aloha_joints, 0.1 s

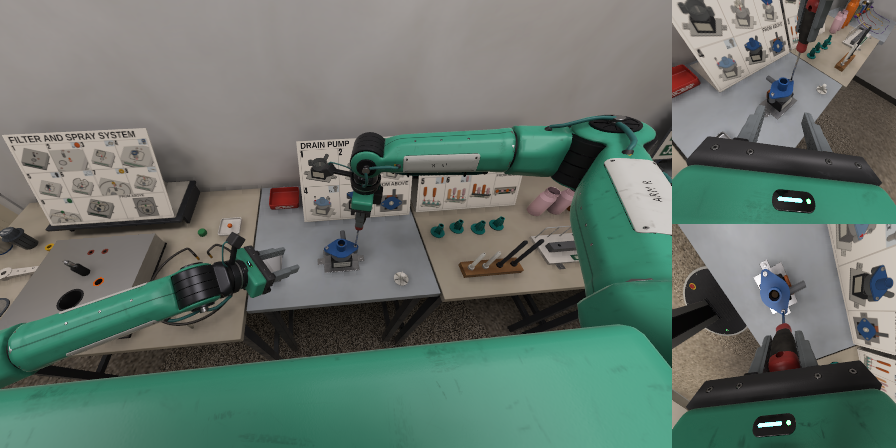R joints 87 34 -100 107 -97 79 -1, 540 -112 1097, 1 0 -100, 96 -26 1, 33. L joints 32 58 -68 133 -155 31 29, 438 90 1074, 48 -72 -50, -83 -56 1, 55. Torso joints 838. Base. Head -5 53. Camera 129 -6 1621, 60 -6 -80, -9 -100 0
[0.550, 1.018, -1.194, 2.327, -2.707, 0.534, 0.500, 0.50, 1.518, 0.592, -1.747, 1.863, -1.685, 1.381, -0.018, 0.30, 0.838, 0.000, 0.000, 0.000, -0.094, 0.920]

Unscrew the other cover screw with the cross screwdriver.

[0.551, 1.018, -1.194, 2.327, -2.706, 0.534, 0.500, 0.50, 1.522, 0.589, -1.755, 1.856, -1.678, 1.371, -0.512, 0.00, 0.838, 0.000, 0.000, 0.000, -0.097, 0.918]
